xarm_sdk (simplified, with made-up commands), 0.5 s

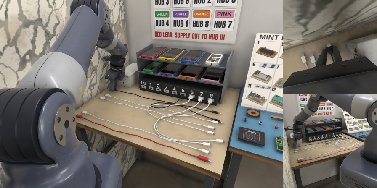R 720 44 15, 12 28 -95, 90 -43 -1, 24. Base. Camera -161 -204 471, 87 10 -49, 7 -100 -7
arm.set_servo_cartesian([720.1, 43.5, 15.0, -179.5, -17.6, 64.4])
arm.set_gripper_position(183)
base.move(0.0, 0.0, 0.0)

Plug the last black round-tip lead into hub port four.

arm.set_servo_cartesian([720.3, 43.2, 11.5, -179.4, -17.6, 64.4])
arm.set_gripper_position(13)
